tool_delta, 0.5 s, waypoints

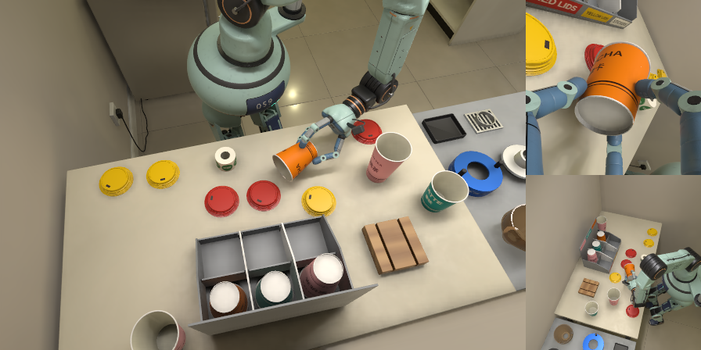R 121 735 485, -74 36 -57, -67 -37 64, 58, tips 0 -38 146, 29 16 146, -33 21 146. Base. Camera 823, 0 88 48, 100 0 0

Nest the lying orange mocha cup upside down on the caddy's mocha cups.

R559491538488475533485t500506499i497498499m505494498 B500500500
